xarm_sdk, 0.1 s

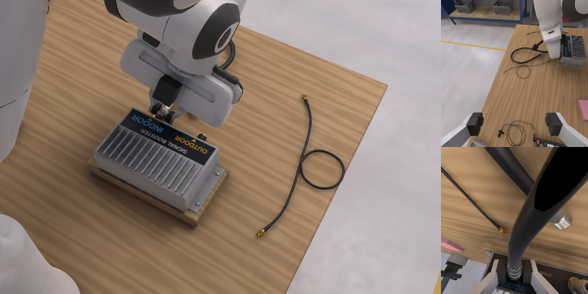R 430 -308 849, -48 14 -87, 11 -97 -22, 19. L 513 50 1084, 33 -67 -66, -93 -36 -9, 80. Camera 31 -690 1553, 47 31 -83, 58 -82 2
right.set_servo_cartesian([429.9, -308.5, 848.9, -165.7, 26.7, 13.0])
right.set_gripper_position(204)
left.set_servo_cartesian([512.9, 50.3, 1084.2, -172.2, -47.9, -74.6])
left.set_gripper_position(850)

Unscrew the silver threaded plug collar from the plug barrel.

right.set_servo_cartesian([430.1, -308.7, 846.6, -145.6, 23.1, 21.0])
right.set_gripper_position(1)
left.set_servo_cartesian([512.8, 50.3, 1084.3, -172.2, -47.9, -74.6])
